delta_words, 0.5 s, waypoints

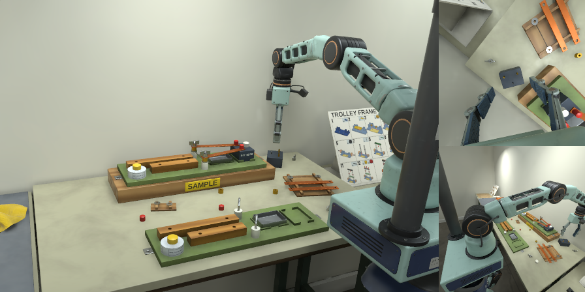R 235 508 1514, 0 100 -1, -15 -1 -99, 92. Base. Camera 627, 1 35 94, 100 -4 0

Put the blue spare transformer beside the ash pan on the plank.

R down 80 tipaway 1 B500500500
